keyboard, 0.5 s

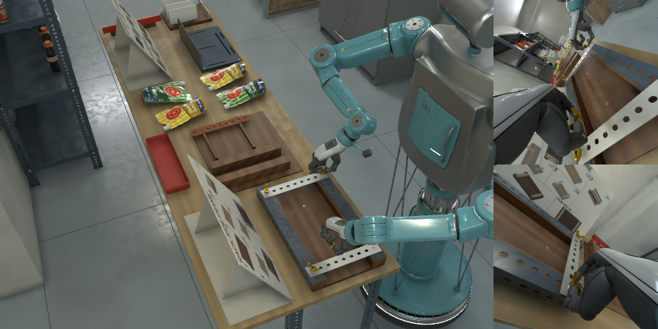R 208 1272 1245, -9 100 -1, -99 -9 -13, 4, tips 18 33 106, 19 59 108, 6 43 65. L 193 1232 913, -25 97 -4, 49 9 -87, 4, tips 17 -32 106, 18 -59 109, 6 -44 68. Base. Camera 2178, -2 70 71, 100 3 0

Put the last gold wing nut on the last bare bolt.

R> f5 x3 thumb -2 1 0 index -1 0 1 middle 0 1 0 L> x3
